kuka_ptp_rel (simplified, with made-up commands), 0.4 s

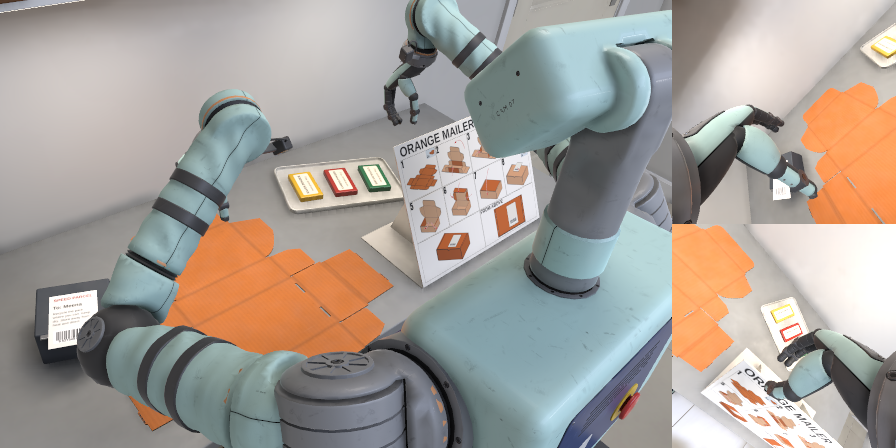R joints 60 58 -23 77 120 -140 74, 521 -367 1107, -48 2 -88, 88 -2 -48, 33, tips 13 19 104, 18 63 105, 3 66 105. L joints 63 27 -32 106 87 -140 108, 517 79 1105, 0 0 -100, -100 0 0, 81, tips 13 10 103, 18 -89 104, 3 -89 105. Torso joints 311. Base. Camera -118 450 1669, 54 -56 -63, -66 -75 10

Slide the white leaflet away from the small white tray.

R: PTP_REL {A1 -7.02, A2 -0.25, A3 1.61, A4 4.24, A5 -4.17, A6 4.48, A7 -2.15}
R: GRIP(44.3)
R: SET_middle({middle_x 0.0, middle_y -1.1, middle_z -0.5})
L: PTP_REL {A1 -0.07, A2 -0.04, A3 0.10, A4 -0.18, A5 -0.23, A6 0.23, A7 -0.35}
